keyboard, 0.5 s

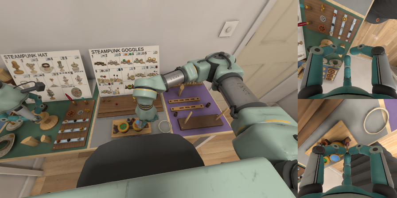R -12 507 249, 0 100 0, 50 0 -86, 7, tips 0 -12 132, 10 6 132, -10 6 132. L -412 352 191, -1 100 0, 85 1 -53, 16, tips 0 15 133, 14 -8 133, -14 -8 133. Base. Head -8 52. Camera 1387, 0 79 61, 100 0 0

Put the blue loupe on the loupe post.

R> f21 x7 middle 0 -1 0 L> x1
